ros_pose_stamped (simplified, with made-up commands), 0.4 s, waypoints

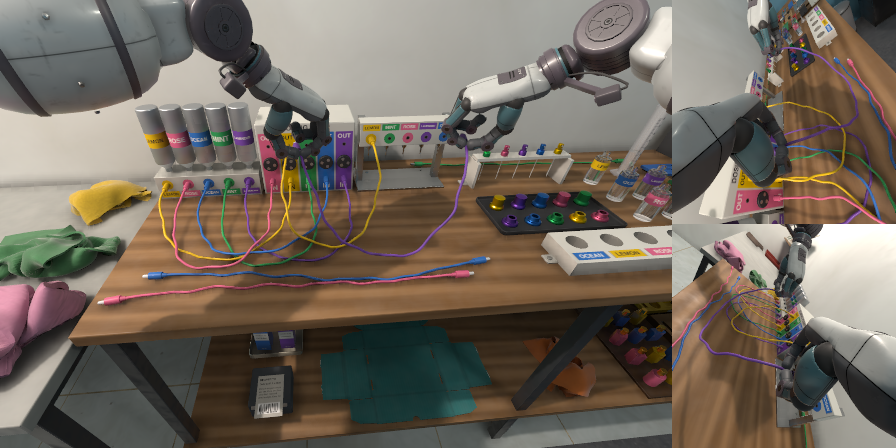R 820 -309 988, 27 11 -96, 28 94 18, 0, tips 24 47 134, 27 68 135, 9 54 89. L 817 19 982, 20 9 -98, -33 94 2, 0, tips 24 -47 134, 28 -66 136, 9 -54 89. Base. Head -5 38. Camera 262 -7 1247, 78 -6 -62, -8 -100 0
right_pose: {position: {x: 0.8202, y: -0.3087, z: 0.9876}, orientation: {x: 0.153, y: 0.977, z: 0.074, w: 0.125}}
right_gripper: {position: 0.0000}
right_thumb: {thumb_x: 0.0244, thumb_y: 0.0474, thumb_z: 0.1336}
right_index: {index_x: 0.0275, index_y: 0.0678, index_z: 0.1350}
right_middle: {middle_x: 0.0090, middle_y: 0.0542, middle_z: 0.0888}
left_pose: {position: {x: 0.8169, y: 0.0192, z: 0.9817}, orientation: {x: -0.166, y: 0.980, z: 0.028, w: 0.104}}
left_gripper: {position: 0.0000}
left_thumb: {thumb_x: 0.0242, thumb_y: -0.0473, thumb_z: 0.1339}
left_index: {index_x: 0.0277, index_y: -0.0661, index_z: 0.1356}
left_middle: {middle_x: 0.0090, middle_y: -0.0545, middle_z: 0.0886}
base: {forward: 0.0000, left: 0.0000, turn_left: 0.000}
head: {pan: -0.080, tilt: 0.666}

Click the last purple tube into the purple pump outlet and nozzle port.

right_pose: {position: {x: 0.8911, y: -0.3018, z: 0.9650}, orientation: {x: 0.045, y: 0.984, z: 0.116, w: 0.130}}
right_thumb: {thumb_x: 0.0245, thumb_y: 0.0523, thumb_z: 0.1312}
right_index: {index_x: 0.0276, index_y: 0.0647, index_z: 0.1335}
right_middle: {middle_x: 0.0090, middle_y: 0.0543, middle_z: 0.0890}
left_pose: {position: {x: 0.8888, y: -0.0729, z: 0.9540}, orientation: {x: -0.054, y: 0.987, z: -0.089, w: 0.126}}
left_gripper: {position: 0.0006}
left_thumb: {thumb_x: 0.0248, thumb_y: -0.0525, thumb_z: 0.1313}
left_index: {index_x: 0.0286, index_y: -0.0617, index_z: 0.1333}
left_middle: {middle_x: 0.0089, middle_y: -0.0545, middle_z: 0.0879}
base: {forward: -0.0001, left: 0.0000, turn_left: 0.000}
head: {pan: -0.079, tilt: 0.666}
